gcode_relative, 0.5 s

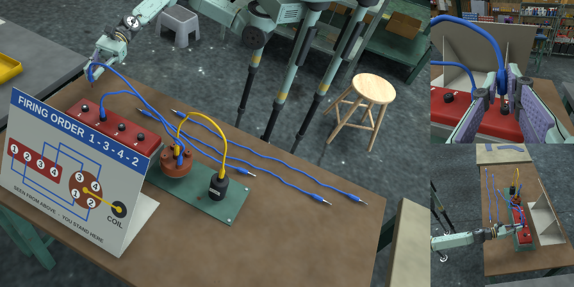R 910 191 1061, 62 78 -9, 79 -61 6, 14. Base. Camera 940 1063 1742, -33 -56 -76, -92 36 13

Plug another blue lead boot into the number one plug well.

G91 G1 X27.4 Y20.5 Z-27.5 A3.3 B1.1 C-15.2 S0.0
